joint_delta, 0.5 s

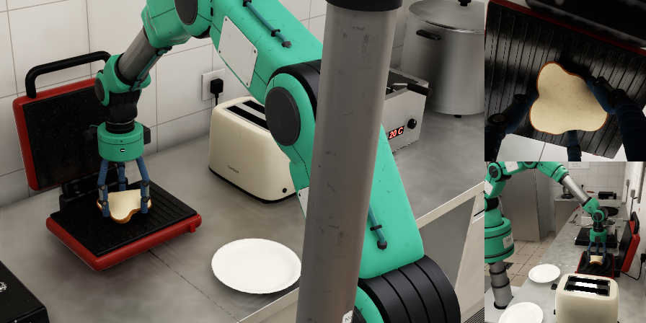R joints 10 40 26 66 0 49 110, 869 -151 992, -1 0 -100, 87 -49 -1, 84. Torso joints 256. Camera -357 632 1902, 64 -60 -48, -67 -74 4

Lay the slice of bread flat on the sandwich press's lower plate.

R500503503500502490499499
